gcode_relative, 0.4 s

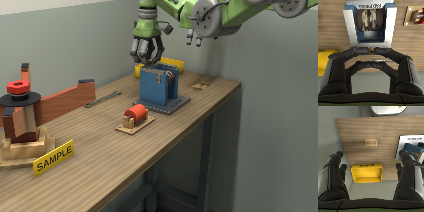R 441 -233 186, 0 0 -100, 3 100 0, 126, tips 18 -74 147, 18 74 147, -18 74 147, -18 -74 147. L 542 -15 125, 0 0 -100, 8 100 0, 8, tips 18 12 131, 18 -12 130, -18 -6 130, -18 6 129. Base. Camera -32 922 447, 45 -80 -39, -87 -50 3

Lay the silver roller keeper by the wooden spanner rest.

T2 G91 G1 X-6.3 Y13.5 Z0.2 A0.1 B0.0 C50.0 S0.0
